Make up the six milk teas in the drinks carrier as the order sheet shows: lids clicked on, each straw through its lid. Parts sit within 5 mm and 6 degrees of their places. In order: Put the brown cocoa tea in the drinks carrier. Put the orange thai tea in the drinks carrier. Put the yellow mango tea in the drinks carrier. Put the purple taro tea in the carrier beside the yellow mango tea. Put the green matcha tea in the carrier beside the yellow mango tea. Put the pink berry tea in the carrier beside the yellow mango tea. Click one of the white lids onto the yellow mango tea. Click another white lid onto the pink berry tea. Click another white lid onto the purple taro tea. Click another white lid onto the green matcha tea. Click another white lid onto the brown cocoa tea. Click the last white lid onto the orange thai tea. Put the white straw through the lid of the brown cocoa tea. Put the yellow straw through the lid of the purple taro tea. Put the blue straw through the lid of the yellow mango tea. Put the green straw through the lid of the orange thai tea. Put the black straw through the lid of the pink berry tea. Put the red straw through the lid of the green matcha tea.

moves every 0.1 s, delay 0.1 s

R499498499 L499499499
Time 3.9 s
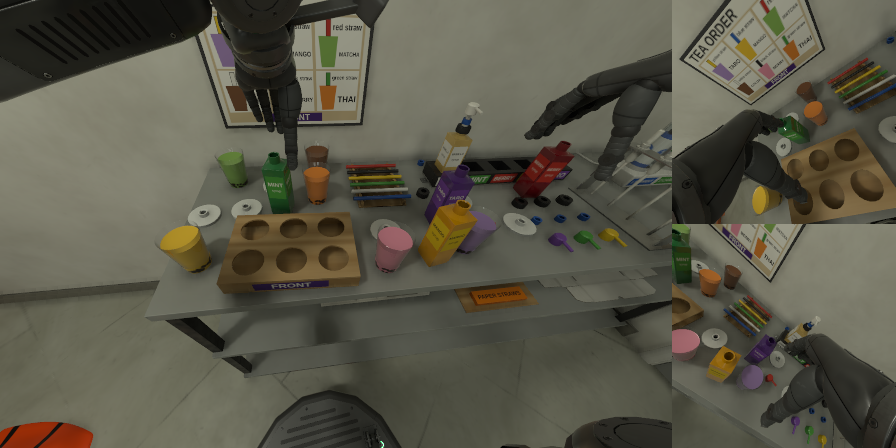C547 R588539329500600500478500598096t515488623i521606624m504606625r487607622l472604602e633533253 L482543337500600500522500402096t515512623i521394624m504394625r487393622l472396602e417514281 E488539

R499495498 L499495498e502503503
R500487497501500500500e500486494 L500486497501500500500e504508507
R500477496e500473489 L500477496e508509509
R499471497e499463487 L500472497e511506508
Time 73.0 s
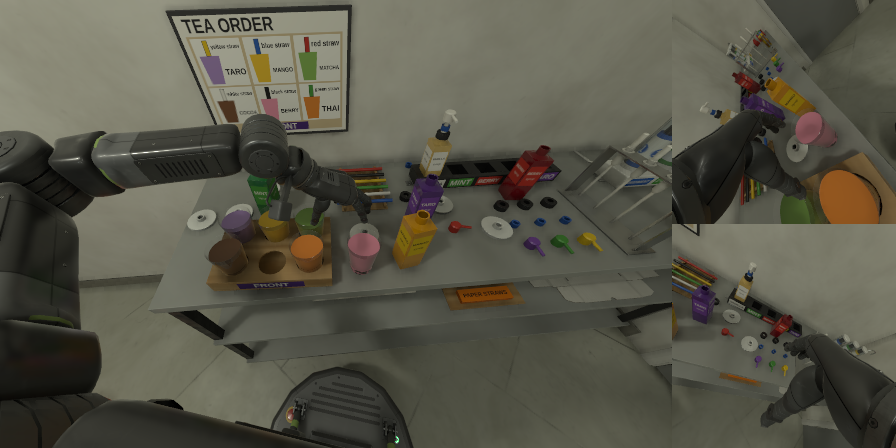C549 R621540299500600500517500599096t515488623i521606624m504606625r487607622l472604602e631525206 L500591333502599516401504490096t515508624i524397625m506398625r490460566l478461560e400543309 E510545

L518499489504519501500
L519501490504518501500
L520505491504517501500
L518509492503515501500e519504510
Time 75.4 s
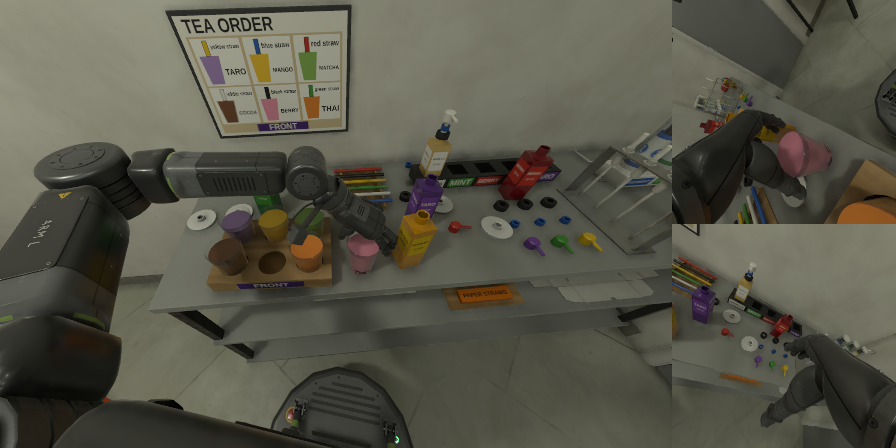C549 R621540299500600500517500599096t515488623i521606624m504606625r487607622l472604602e631524206 L515604326508597523406500534096t515508624i524397625m506398625r490460566l478461560e412551316 E510545

hold
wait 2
Lt500495500i500506500m500505500
hold
Lt500495500i500505500m500505500
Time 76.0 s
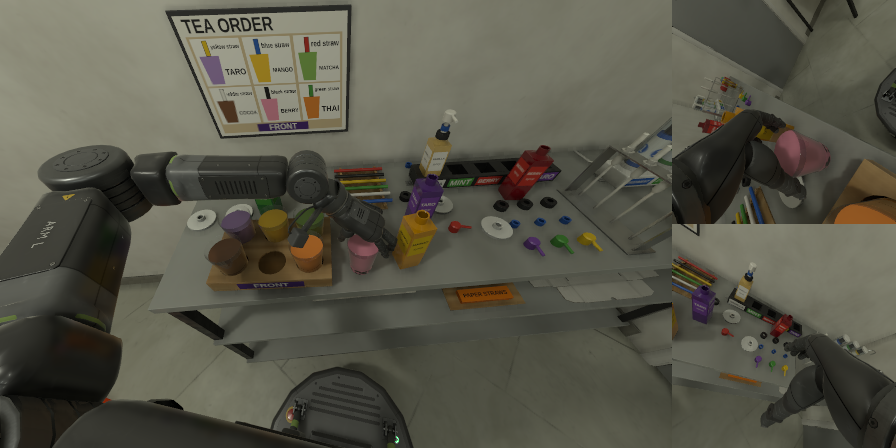C549 R621540299500600500517500599096t515488623i521606624m504606625r487607622l472604602e631524206 L515606327508597523406500534093t515507624i524399625m506399625r490460566l478461560e412552316 E510545

Lt500496500i500505500m500505500
Lt500495500i500505500m500505500
Lt500495500i500505500m500505500
Lt500495500i500505500m500505500
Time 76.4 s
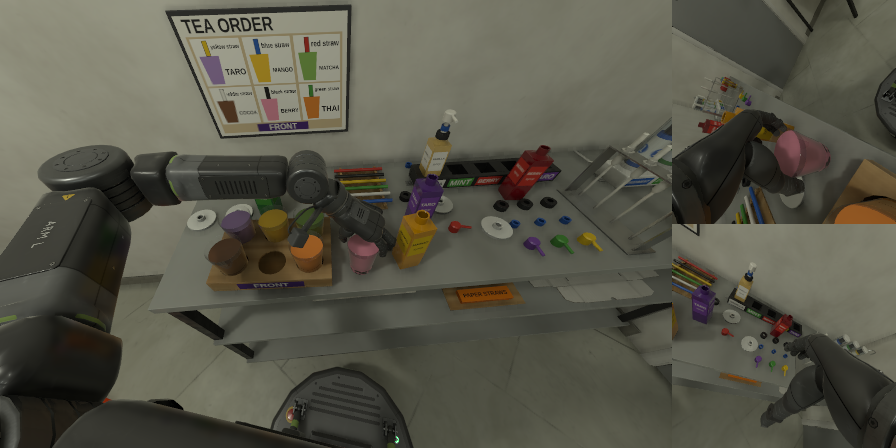C549 R621540299500600500517500599096t515488623i521606624m504606625r487607622l472604602e631524206 L515606327508597523406500534079t515500624i524407625m506406625r490460566l478461560e412552316 E510545

Lt500495500i500505500m500505500
Lt500501500i500501500m500505500
Lt500497500i500502500m500501500
Lt500490500i499504500m500503499r500500498l500500498
Lt500484500i499507500m500505499r500500497l501500497
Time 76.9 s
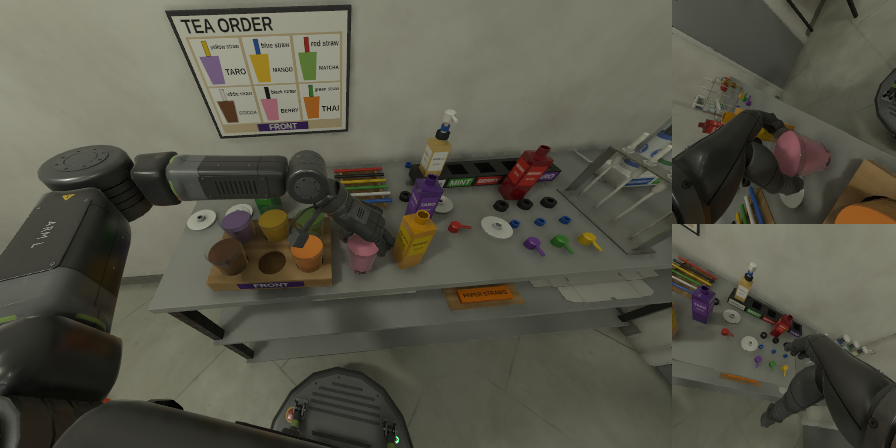C549 R621540299500600500517500599096t515488623i521606624m504606625r487607622l472604602e631524206 L515606327508597523406500534072t515498624i524411625m506411626r490460566l478461560e412552316 E510545

L499494499t500484500i499507500m500506499
L499484499t501484500i500509500m500508499r500500497l501499497
L497470500r500500497
L492456500500502500500i499509500l500500498e494479497
